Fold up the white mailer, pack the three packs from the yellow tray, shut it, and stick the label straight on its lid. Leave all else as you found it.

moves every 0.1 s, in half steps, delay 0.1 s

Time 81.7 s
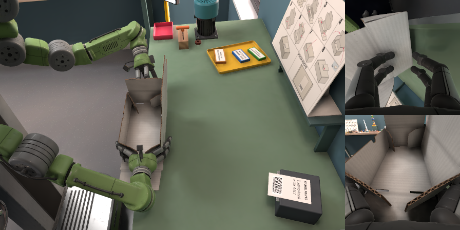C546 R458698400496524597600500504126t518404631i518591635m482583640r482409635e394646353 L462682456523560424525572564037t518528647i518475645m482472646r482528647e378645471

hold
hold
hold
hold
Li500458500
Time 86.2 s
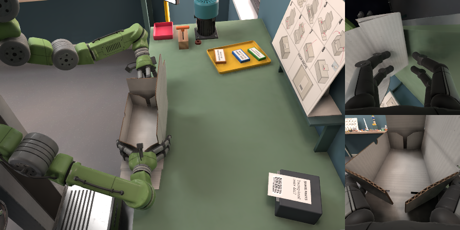C546 R458698402495525597600500505126t518408634i518589636m482583640r482411636e394646353 L464688462522559422525574563053t518528647i518459649m482472646r482528647e382645475

Rt500503502i500498502m500501499r500503502 L516510553490510505500i500486499
Rt500500501i500500501m500502499r500501501 L520506561489510507500i500498499
Rt500498499i500502499m500503499 L520504561491512507500i500509500
Rm500504498 L515502546492510505500i500515500
Rr501500500 L508498531495506502500i500518499
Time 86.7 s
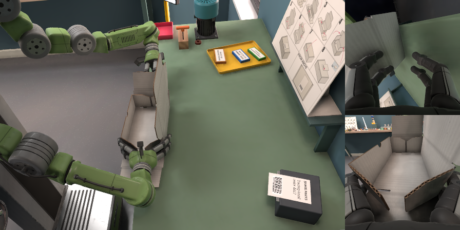C546 R458698403496526596600500504126t518409635i518590636m482587638r482411637e393646354 L468690476511551415526581552057t518528647i518455648m482472646r482528647e399636489

Rm500503498 L501498515499502502500i500516498
Rr500499499 Li500511499
Li500506499
Rr500499499
hold
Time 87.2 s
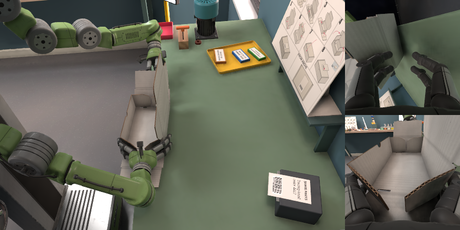C546 R458698403496526596600500504126t518408635i518590636m482589637r482410636e393646354 L469690478510551414526582551041t518528647i518471647m482472646r482528647e401635491

hold
L499496497
hold
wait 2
R498498499500502500500i500500499
R500498500500504500500i500500501 L497498497
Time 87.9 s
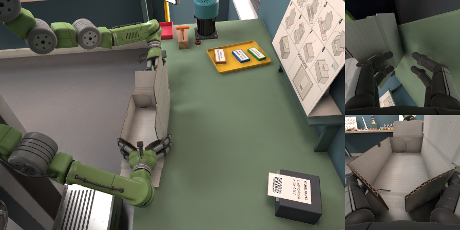C546 R458698403496526596600500504126t518408635i518590636m482589637r482410636e393646354 L469690478510551414526582552041t518528647i518471647m482472646r482528647e401635491

R501498498500506500500t500499499i500501499m500501499r500499499 L496494488
R501498498500508500500t500498498i500502499m500502498r500498499 L495492479501500498500
R501498498t500498498i500502499m500503498r500497499 L495490468
Ri500502499r500498499 L495488462501500498500
L496488460501500498500
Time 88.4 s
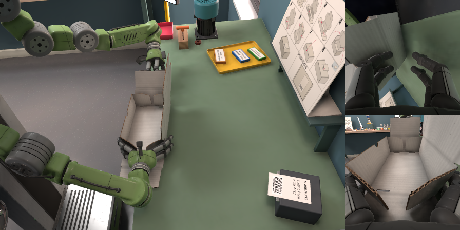C546 R459698403501526597600500499126t518406632i518594634m482592635r482407634e391647354 L468688472510551415527581552041t518528647i518471647m482472646r482528647e398637487

L497488458501500498500
L497488458503500499500
L494488459503500497500m500500501
L494488459
L494488459501500496500
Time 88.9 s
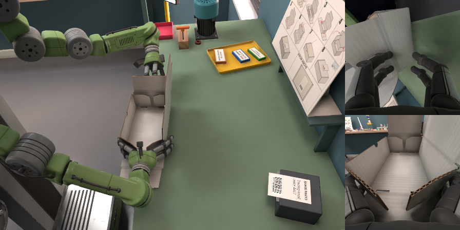C546 R459698403501526597600501499126t518405632i518594634m482592635r482407634e391647354 L468685462511553416528579554040t518528647i518472646m482472647r482528647e393639479

L496488460506500496500
Rt500500501i500498501 L494488459511498493500m500499500
L495490464513496494500i500495502m500497500
Rt500503502 L494494472510496495500i500490504m500495501
R497498507498500499500t501504503i500498501r500501501 L496498481505496498500i500485505m500493501
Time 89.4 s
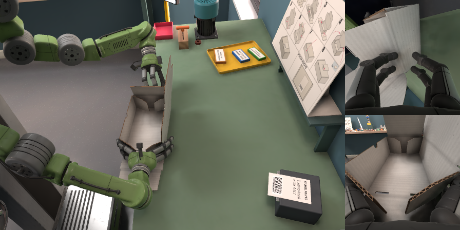C546 R459698402501525597600500499126t518402630i518594633m482592635r482406634e391647354 L467683454515560421531573561027t518528647i518485642m482477645r482528647e386641473

Rt501505503 L499502487i500480507m500492502
Rt501505504r500502502 Li500477507m500492502
Rt500506504i500498501r500503502 Li500474507
Li500471507m500495501
Rt501507505r500504502 Li500468507m500497500
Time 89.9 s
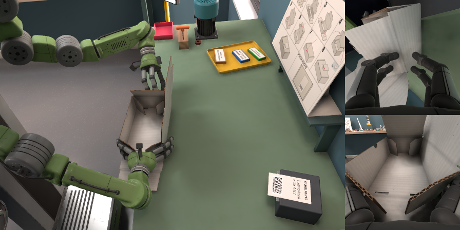C546 R459698401502525597600500498126t518404631i518593634m482592635r482406633e390647354 L467683454516560422531572562027t518528647i518485643m482469647r482528647e386641473

Li500466506
Rr500504502 Li500464505m500503499
Rt501507505 Li500462505
Ri500498502 Li500461504m500504500
Rt501508506r500503502 Li500460504m500502500
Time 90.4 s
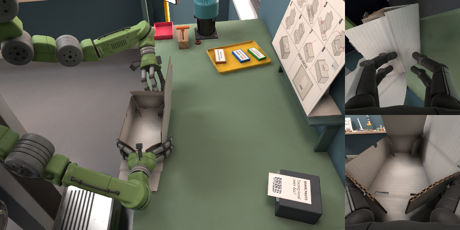C546 R459698401501525597600500499126t518404631i518594633m482592635r482407634e390647354 L467682454516561422531572562032t518528647i518480644m482471647r482528647e386641473

Li500460503
Rt501509506i500496503 Li500460503
Ri500495503 Li500460502
Ri500494503
Rt500509507i500494504
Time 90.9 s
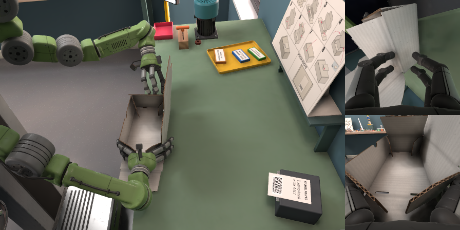C546 R459698401501525597600500499126t518404631i518594633m482592635r482407634e391647353 L467682454515560422531572562037t518528647i518475645m482472647r482528647e386641473

R499500515i500495503 Li500462502
Rr500504503
Rt501511507
hold
Li500463501
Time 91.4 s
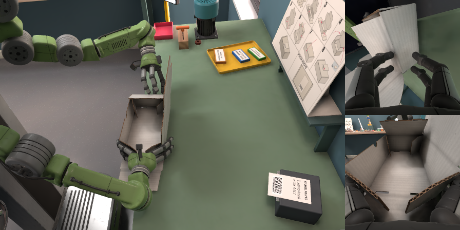C546 R459698401501525597600500499126t518405632i518593634m482592635r482407634e391647353 L467682454515560422531572562038t518528647i518474645m482472647r482528647e386641473

Rt502511507
hold
hold
Rt501510507
hold
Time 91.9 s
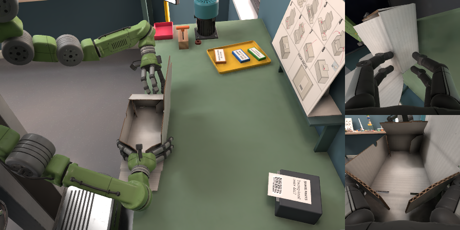C546 R459698401501525597600500499126t518405632i518593634m482592635r482407635e391647353 L467682455515560422531572562039t518528647i518473645m482472647r482528647e387641473

Li500465502
Rr500504502
Ri500495503
hold
Rt501511507 Li500466502
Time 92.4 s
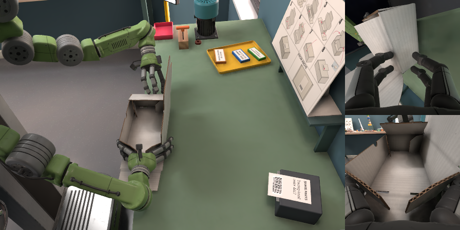C546 R459698401501524597600500499126t518405632i518593634m482592635r482408634e391647353 L467682455515560422531572562039t518528647i518473645m482472647r482528647e387641473

Ri500496503r500503502
hold
hold
Rt501511508 Li500467502
hold
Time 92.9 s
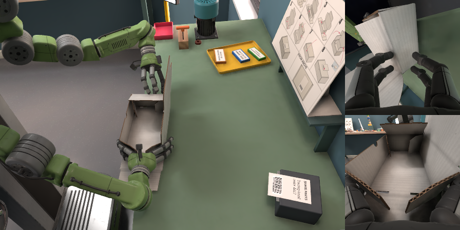C546 R459698401501524597600500499126t518405632i518594633m482592635r482407634e391647353 L467682455515560422531572562039t518528647i518473645m482472647r482528647e387641473

L499506485498498499500
Ri500494504 L501504485496500499500
L503502486496502500500
Rt501511507r500502501 L503498486497502501500
L502496484500498500500i500468503
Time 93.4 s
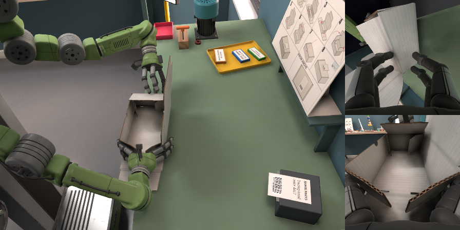C546 R459698401501525597600500499126t518406633i518594633m482592635r482408635e391647353 L468681455513559420533574559039t518528647i518473645m482472647r482528647e389640475

Ri500493505 L499494480506494500500
L496498477515492499500i500469503
Rt501510506r500501500 L497502473522488498500
L497506473520488497500
Ri500491506 L497508475516490497500i500464503
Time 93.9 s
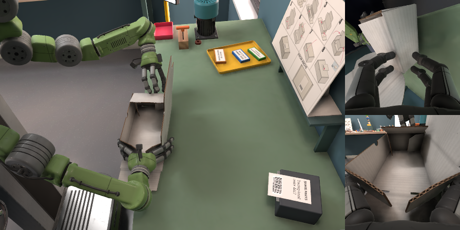C546 R459698402501524597600500498126t519411636i518593635m482592634r482409635e391647354 L468680452517568429531565570053t518528647i518459649m482472647r482528647e385641471

Rt500505502r500499500 Li500493500
Rt499501500i500496502r500498499 Li500509500
Rt499499499i500497501 L500500500t500492498i500500499m500510498r500490498
Rt499498499i500498501 Li500500499
Rt500497498i500500501 Lt500492498i500500499m500509498r500491498
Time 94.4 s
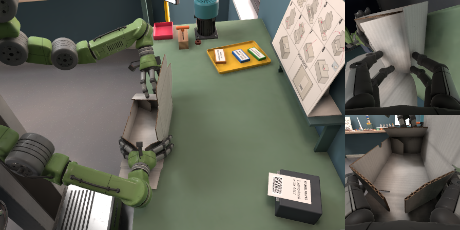C546 R459698403501526597600500499126t518411636i518589636m482592635r482408634e390647354 L469681451519571432529562573062t518525646i518447648m482478645r482524646e383642469

Rt500497499i500501500 Lt500494499i500507500m500505499r500493498
Rt500497499i500501500 Lt500495499i500509500m500503499r500493498
Rt500498499 Lt500495499m500503499
Ri500500499r500499500 Lt500495499i500506500m500503500r500494499
Ri500500499 Li500503500
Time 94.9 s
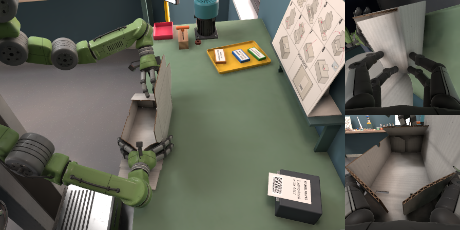C546 R459698403501526597600500499126t518406633i518592635m482592634r482407634e390647354 L469681451520571432529562573052t518520645i518452647m482484644r482519645e383642469

Lt500495499i500503500m500502500r500494499
Ri500501499 L498500499503500499500t500498500i500502500r500497500
Rt500501501 L500502496509498499500t500501500i500501500m500499500r500501500
Ri500502500r500501501 L501504492520496499500t500502500i500499500m500498500r500503500
Ri500502499r500502501 L503508486531492497500t500503500i500497500m500497500r500503500
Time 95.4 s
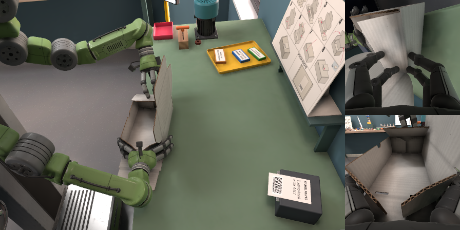C546 R459698403501526596600500499126t518405632i518593634m482592635r482406634e390647354 L469682450521575437528557577051t518521646i518453647m482485644r482518645e382642468

L504512484541490494500
L504514484544486491500
L503518486545484489500r500501500
L501520487543484488500r500502500
L501522487542484486500
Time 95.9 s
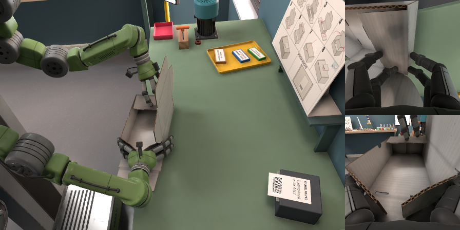C546 R459698403501526597600500499126t518405633i518593634m482592635r482407634e390647354 L471686448533590472520522595057t518523646i518449647m482483644r482521645e375646461

L497526490537484482500
L494532493528484476500i500502500r500499500
Rt500501500 L491542496517488472500t500498499i500503500m500499501r500498500
L487542499509494471500i500504500
L485534501501498479500t500497499i500505500r500496500
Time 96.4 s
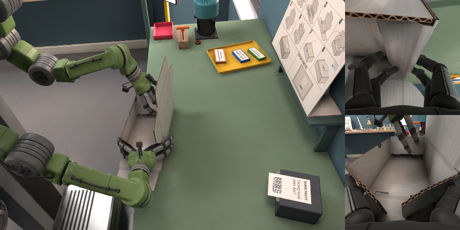C546 R459698403501526597600500499126t518406632i518593634m482592634r482407634e390647354 L470693447554584496511498599056t518524646i518452647m482481644r482523646e361652459

Ri500500501 L486522503499500487500t500496499i500505500
L490514503i500505500r500495499
Rt501501501i500499501r500502501 Li500505500
Lt500496499i500505500m500503500r500495498
Ri500497501 Lt500495499i500505500r500494498
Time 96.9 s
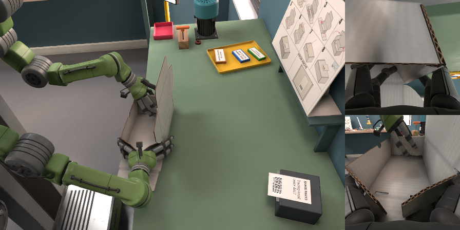C546 R459698403501526597600500499126t519406633i518595634m482592635r482407634e390647354 L469695447559581496511497599048t518524645i518460647m482480645r482523646e356654459

Rt500495496i500504497m500507496r500495497 Lt500501501m500497502r500500501
Rt500494495i500506496r500493496 L497506501499502502500t500503501i500505499r500502501
R498498499i500508496r500492496 L500506504i500505499m500497501
R496498494498502499500t500499499i500506496r500496497 L503502510497504501500t500498499m500503499r500496499
R494496483496506500500i500501499m500501499r500499499 L505500510497504501500t500485495i500522495m500521492r500478492
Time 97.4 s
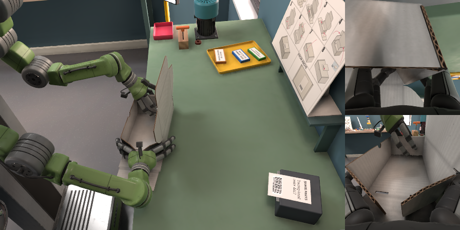C546 R459698402502527596600500498126t519400628i518602629m482599631r482399630e390647354 L469695448558581494512499599045t518525646i518464646m482478646r482524646e356654459

R487492467489510500500m500501499 L505498510497504501500t500474490i500538487m500536483r500464483
R484488453487512501500i500499501 L503498508498504499500t500472486i500541482m500540476r500460477
R480488445484512503500 Lt500480491i500528488m500535480r500468482
R481488444478512502500 L497498501t500490496i500513495m500524488r500479490
R485486445467510502500 L497496501500500500500t500496499i500503500m500520490r500484493
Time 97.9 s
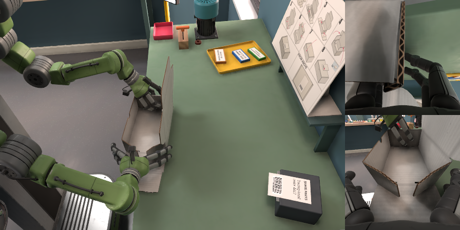C546 R456696390511540591599501488126t519401628i518601630m482598631r482401631e378647354 L470695449558581491515500599004t518509641i518488641m482490642r482509642e357654459

R489484449457506505500 L499496502m500520490
R492480452445502509500 Lt500494497i500506497m500522488r500482491
R494480453438500511500 Li500507497
R495482457441498510500 L497498501t500496498i500505498m500520490r500484492
R495484464450498507500 L498496499
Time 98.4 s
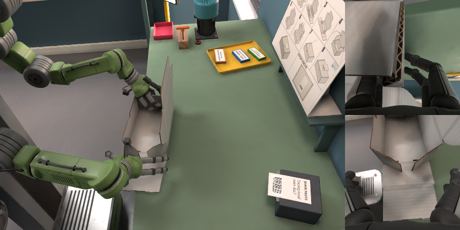C546 R454692376509578562599500485126t519401628i518600630m482598631r482401631e373641356 L470695450558581491515500599005t518509641i518488641m482490642r482509642e358654459

R496488477468500505500
R498494489484500503500 L498498499
R499498497
hold
hold
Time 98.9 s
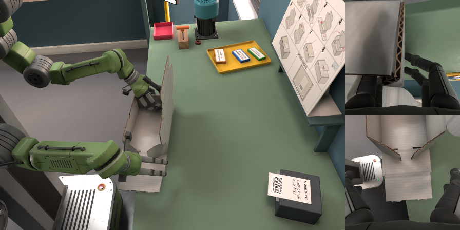C546 R453691372507587549599500485126t519401628i518600630m482598631r482401631e373639357 L470695449558581491515500599005t518509641i518488641m482490643r482510642e358654459

hold
hold
R496498500 L497498501r500484493
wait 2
L497498501r500484492
hold
R498498499498500499500t500502502m500498501r500502501 Lt500498499i500504498m500517491r500486493
R500498500489498500500t500507507i500493504m500492505r500508505 Lt500501501i500499500m500512494r500491496
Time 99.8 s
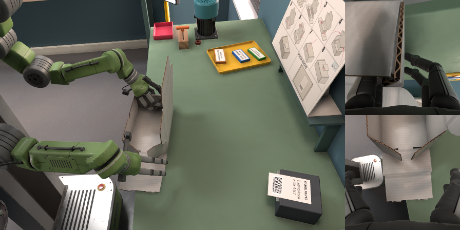C546 R453691372508587549599500485126t519401629i518600630m482598632r482401631e373639357 L470695450558581491515500599006t518509641i518488641m482490643r482510642e357654459

R504498500479496499500t500512510i500488507m500487508r500513508 L497500501t500503502i500495501m500509496r500494498
R511500500464494499500t500513510i500489507m500488508r500512508 L497506501t500504502i500494502r500496499
R516500497449492500500t500514509i500490507m500489507r500510507 L497512501t500502501m500505498r500496499
R516500497443490498500t500512508i500489508m500488508r500512508 L500516500t500503501i500494502m500502500r500499500
R513500499448490497500t500510505i500486508m500489506r500512507 L500520500t500501500i500497501m500503499r500498499
